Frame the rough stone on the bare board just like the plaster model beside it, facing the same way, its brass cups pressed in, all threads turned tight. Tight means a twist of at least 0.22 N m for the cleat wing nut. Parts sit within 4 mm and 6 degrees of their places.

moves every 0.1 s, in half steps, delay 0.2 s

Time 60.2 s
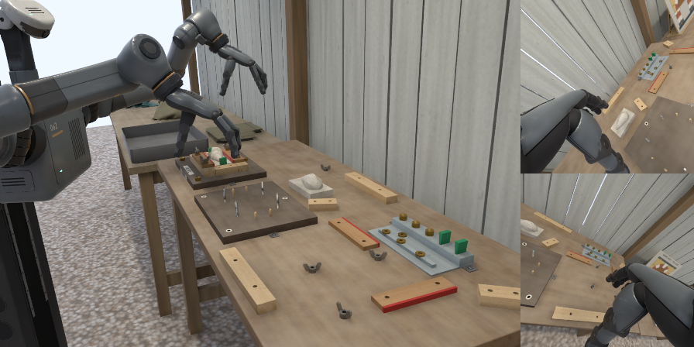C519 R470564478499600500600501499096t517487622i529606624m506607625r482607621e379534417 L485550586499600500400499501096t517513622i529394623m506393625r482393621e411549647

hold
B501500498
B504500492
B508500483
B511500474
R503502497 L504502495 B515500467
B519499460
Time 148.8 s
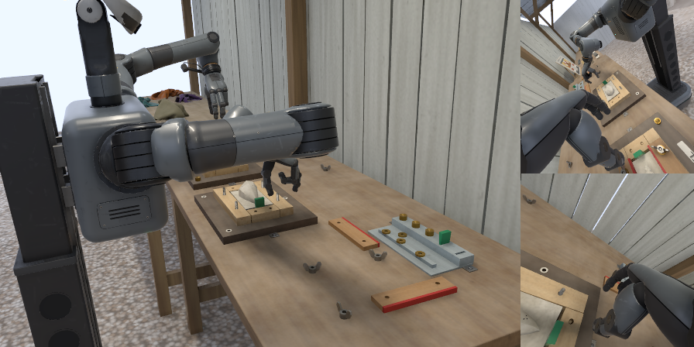C519 R515609530501600498599499513033t517512623i527580625m506543575r487540566e521547443 L457576641500600500464500593070t516497623i527410625m506410625r487460566e391532604

R589494452e499504426
R592496452501498498500e494500432
R592498452e492500438
R591498451e489496447
R591502451
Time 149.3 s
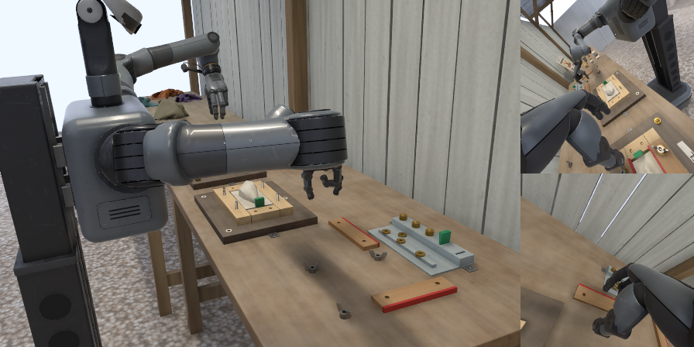C519 R541608517501600499599499514033t517512623i527580625m506543575r487540566e521547423 L457576641500600500464500593070t516497623i527410625m506410625r487460566e391532604

R591504453
R591506453
R591508453
R591510453502498501500
R589512452e494500482
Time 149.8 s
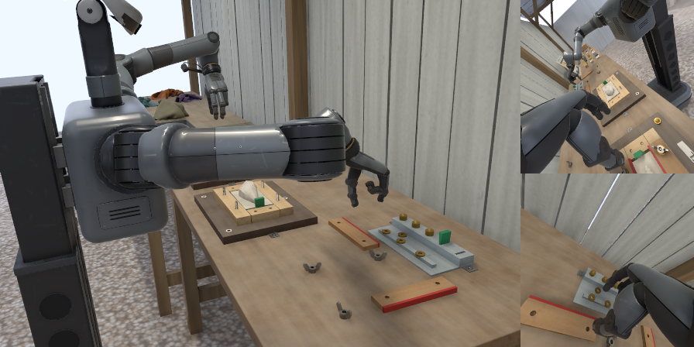C519 R566609504501600499599500514033t517512623i527580625m506543575r487540566e518547413 L457576641500600500464500593070t516497623i527410625m506410625r487460566e391532604

R589512452e496498489
R589514452
R584516455
R579516459
R562514469501500498500
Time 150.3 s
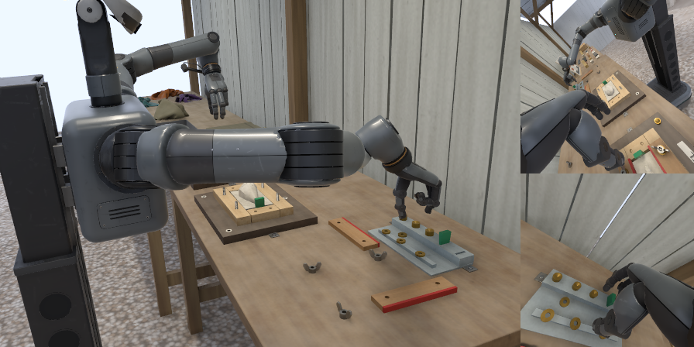C519 R591613491500600499599500515033t517512623i527580625m506543575r487540566e518549411 L457576641500600500464500593070t516497623i527410625m506410625r487460566e391532604

R543510476
R523506488
R509504495
hold
hold
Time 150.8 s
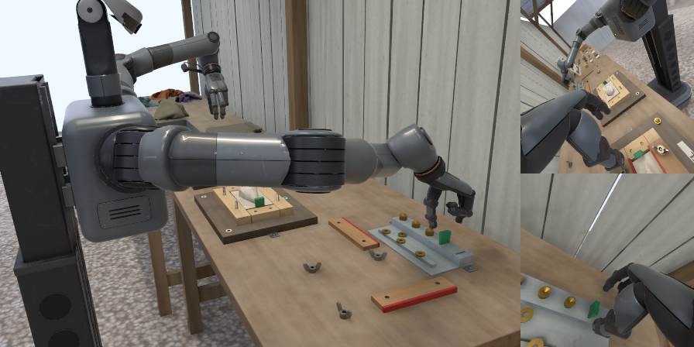C519 R601616485500600500599500515033t517512623i527580625m506543575r487540566e518551413 L457576641500600500464500593070t516497623i527410625m506410625r487460566e391532604

hold
R500502500t500504500i500497500
R500506500t500506500i499495500
R500514500t500506500
R500520500t500504500i500496500
R500526500500498500500t500503500i500496500
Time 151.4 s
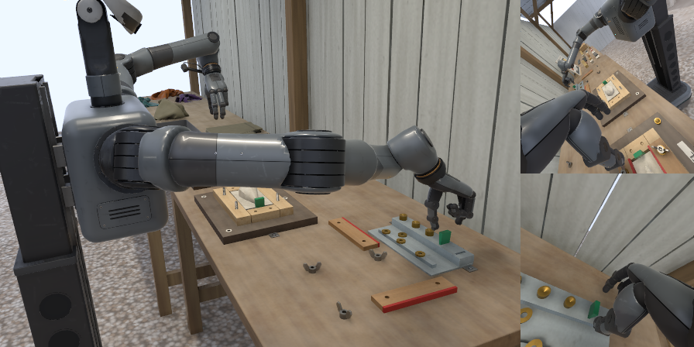C519 R601617485500600500599500515026t517517623i526576625m506543575r487540566e518552413 L457576641500600500464500593070t516497623i527410625m506410625r487460566e391532604

R500528500t500503500i500496500
R500524500t500504500i500496500
R499518502t500504500i500496500e503504505
R499510502t500504500i500496500e502496504
R500504500t500504500i500496500e503498503
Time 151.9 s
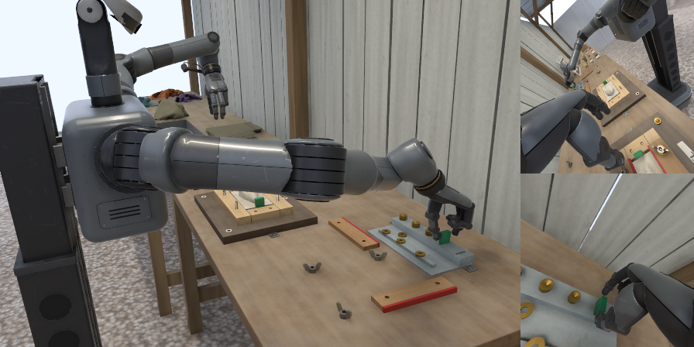C519 R601624485500600500599500516018t517522624i526570625m506543575r487540566e519555414 L457576641500600500464500593070t516497623i527410625m506410625r487460566e391532604

Rt500504500i500496500
Rt500499500i500496500
Ri500496500
Ri500496500
Rt501507499i500496499
